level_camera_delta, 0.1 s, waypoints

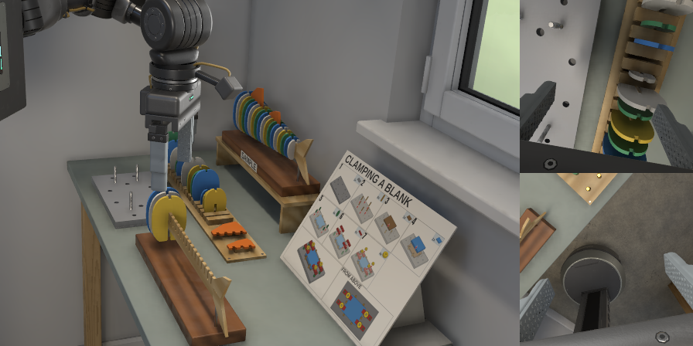R -99 393 996, 0 100 0, -19 0 -98, 110. L -194 677 1925, -3 100 8, 93 0 37, 97. Base. Camera 835, 2 37 93, 100 -7 0

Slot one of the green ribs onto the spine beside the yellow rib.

R500500499 L494509583501500500500 B500500500
